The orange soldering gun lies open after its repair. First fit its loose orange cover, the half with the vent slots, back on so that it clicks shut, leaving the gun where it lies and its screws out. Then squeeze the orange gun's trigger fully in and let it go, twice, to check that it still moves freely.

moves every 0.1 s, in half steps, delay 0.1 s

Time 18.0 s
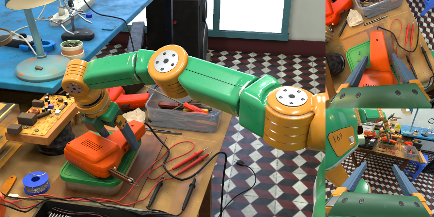C529 R621606435408538504505501600080e677613391 L472647475525588540585500447072e504584431

L501498499
hold
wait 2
L501498499500500500506
hold
hold
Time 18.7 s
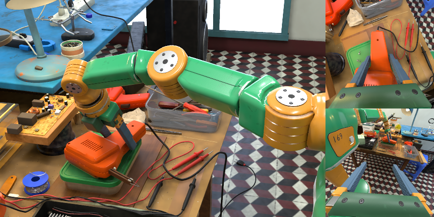C529 R621606435408538504504500600080e677613391 L472647475525588540585500447055e503584431

hold
hold
L501498499500500500511
hold
hold
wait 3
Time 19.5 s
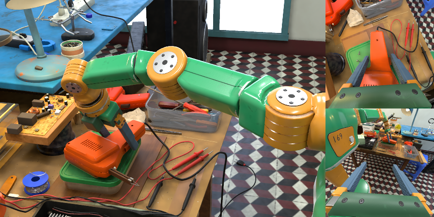C529 R621606435408538504505500600080e677613391 L472647475525588540585500447066e503585431

hold
L503498497501500501486
hold
L503498497500500500500
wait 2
L501498499500500500507
